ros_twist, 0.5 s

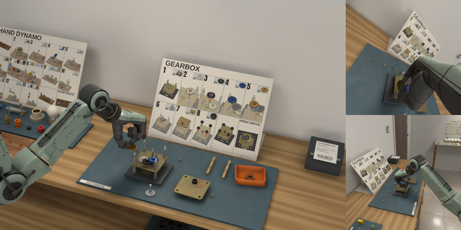R 508 -285 977, -5 -17 -98, 88 -48 3, 0, tips 22 43 129, 25 67 131, 8 54 76, -14 52 67. Camera -777 -712 1944, 83 19 -53, 25 -97 4

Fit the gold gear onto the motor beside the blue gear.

twist: {linear: {x: 0.040, y: -0.139, z: -0.010}, angular: {x: -0.01, y: 0.00, z: 0.49}}
gripper: {position: 0.000}
thumb: {thumb_x: 0.000, thumb_y: 0.000, thumb_z: 0.000}
index: {index_x: 0.000, index_y: 0.000, index_z: 0.000}
middle: {middle_x: 0.000, middle_y: 0.000, middle_z: 0.000}
ring: {ring_x: 0.000, ring_y: 0.000, ring_z: 0.000}
